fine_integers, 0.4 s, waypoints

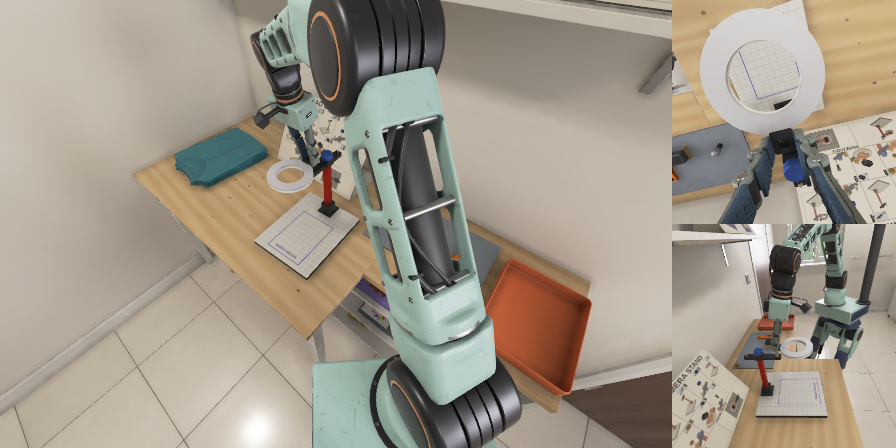R 608 169 305, 15 -15 -98, 67 74 -1, 27. Base. Camera -4 130 753, 63 -4 -78, -6 -100 0
60802,16853,30537,10628,27437,-1226,2680,0,0,0

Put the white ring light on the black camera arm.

60718,16919,28444,10634,27477,-1222,0,-7,19,0
